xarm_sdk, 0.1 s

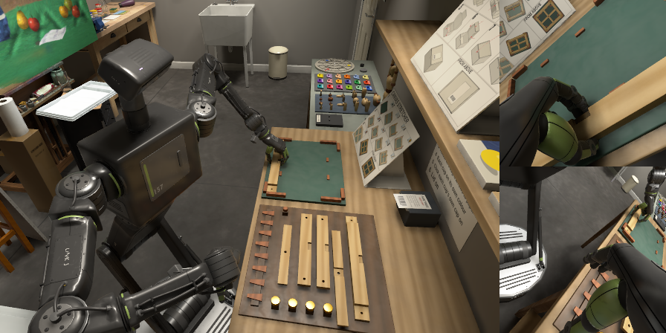R 346 -98 155, 0 1 -100, -62 78 0, 96, tips 15 -12 123, 21 106 124, 4 106 125, -13 107 122, -28 104 102. L 136 578 30, 1 -1 -100, -91 -40 0, 35, tips 15 -20 124, 24 -70 125, 7 -70 125, -10 -43 56, -22 -42 51. Base. Camera 707 -465 926, -45 65 -61, 83 55 -3
right.set_servo_cartesian([345.6, -97.8, 154.7, 179.8, 0.3, -141.4])
right.set_gripper_position(850)
right.move_thumb(15.0, -12.1, 123.1)
right.move_index(21.1, 105.7, 124.2)
right.move_middle(4.0, 106.3, 125.3)
right.move_ring(-12.5, 106.7, 121.6)
right.move_little(-28.1, 104.4, 102.2)
left.set_servo_cartesian([135.7, 578.0, 30.5, -179.7, -0.5, -66.1])
left.set_gripper_position(308)
left.move_thumb(15.0, -20.4, 124.4)
left.move_index(23.6, -70.3, 125.2)
left.move_middle(6.6, -70.2, 125.4)
left.move_ring(-10.0, -43.0, 55.8)
left.move_little(-21.8, -41.5, 50.7)
base.move(0.0, 0.0, 0.0)

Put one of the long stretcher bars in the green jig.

right.set_servo_cartesian([345.5, -97.9, 154.8, 179.8, 0.2, -141.3])
right.move_thumb(14.9, -12.0, 123.1)
left.set_servo_cartesian([135.8, 577.4, 29.3, -179.7, -0.5, -66.2])
left.set_gripper_position(175)
left.move_thumb(15.3, -39.2, 120.4)
left.move_index(22.8, -62.0, 123.3)
left.move_middle(6.2, -61.0, 122.4)
left.move_ring(-10.4, -42.6, 55.9)
left.move_little(-21.4, -41.4, 50.8)
base.move(-0.1, 0.0, 0.0)
